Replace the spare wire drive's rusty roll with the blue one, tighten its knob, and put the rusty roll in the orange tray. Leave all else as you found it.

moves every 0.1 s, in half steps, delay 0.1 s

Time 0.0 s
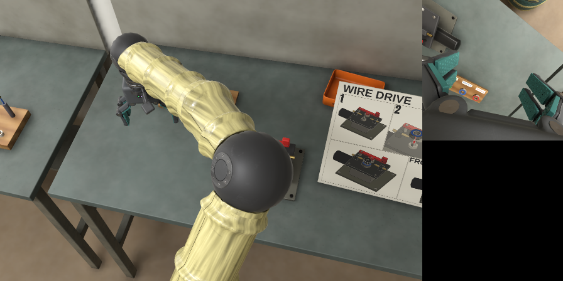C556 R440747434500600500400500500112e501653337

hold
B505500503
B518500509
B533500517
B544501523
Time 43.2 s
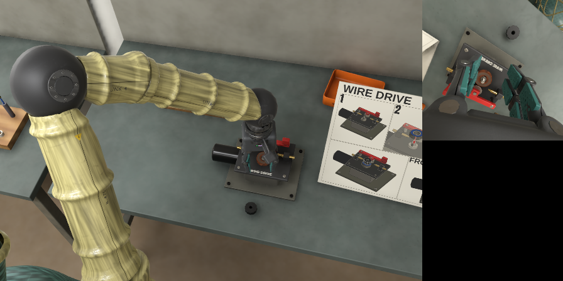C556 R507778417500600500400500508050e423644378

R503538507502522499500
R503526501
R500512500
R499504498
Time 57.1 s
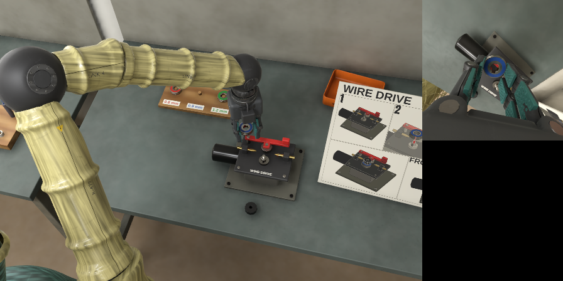C556 R501772435500600501599500511036e411652386

R535520436499544498500
R520528462499536498500
R508528483499524498500
R502516495500512500500
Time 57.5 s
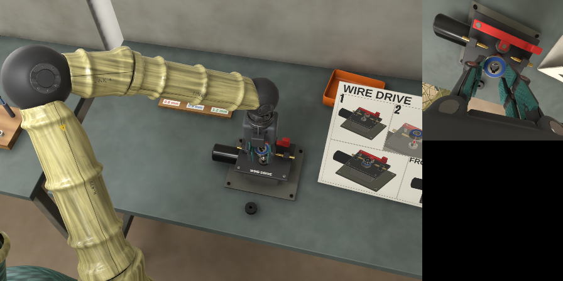C556 R508776421500600500598500478036e413654389

hold
R500498500500500500500
hold
hold
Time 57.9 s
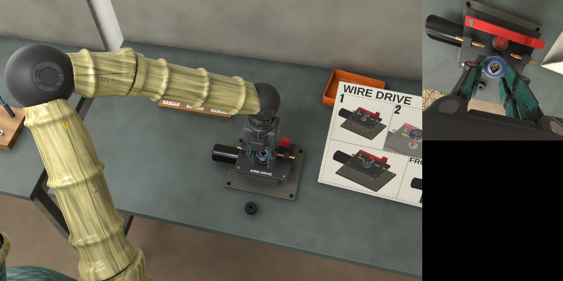C556 R509778420500600500596500473036e413655390

R500504500
R500508500
R501510502
R501510502
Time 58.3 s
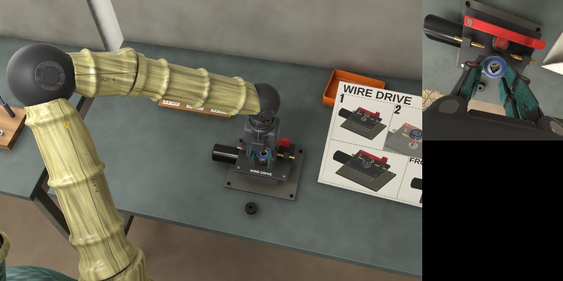C556 R509779420500600500596500473036e413656391

R500508500
R499508498
R499510498
R500510500
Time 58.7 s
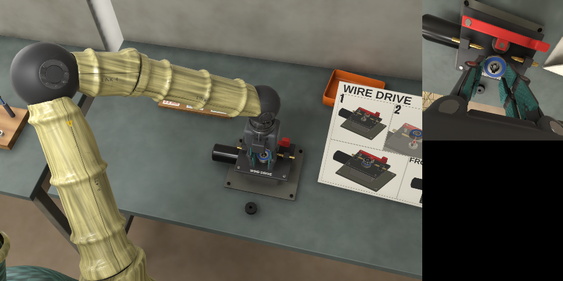C556 R509782421500600500596500473036e414656392

R500510500
R499510498
R499512498
R499510498
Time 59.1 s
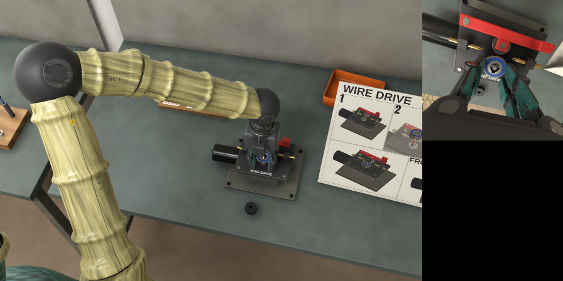C556 R509784421500600500596500473036e416657393

R499508498
R500508500
hold
hold
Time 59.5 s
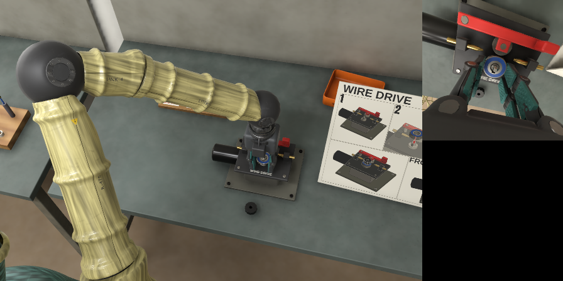C556 R509786421500600501596500473036e417657393

R500500500500500500500
hold
hold
R500500500
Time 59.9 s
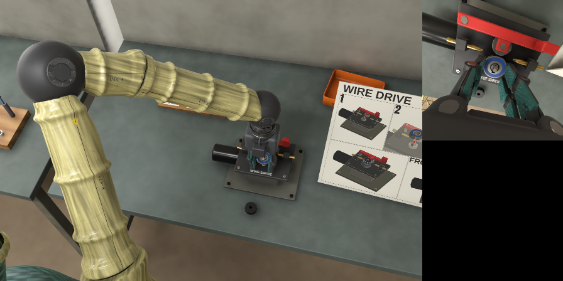C556 R509786421500600501596500473036e417657393

R500498500
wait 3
R500500500500500500514
hold
hold
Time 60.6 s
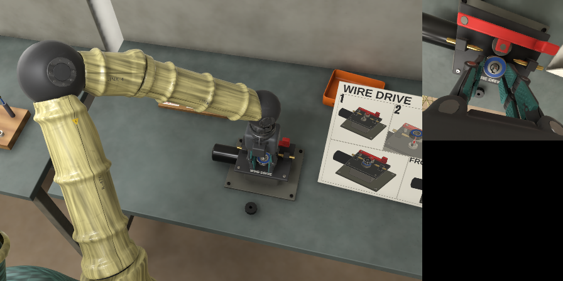C556 R509786421500600500596500473043e417657393

hold
R497498499
R497488499500498500500
R499476498499492498500
R498470496499478498500
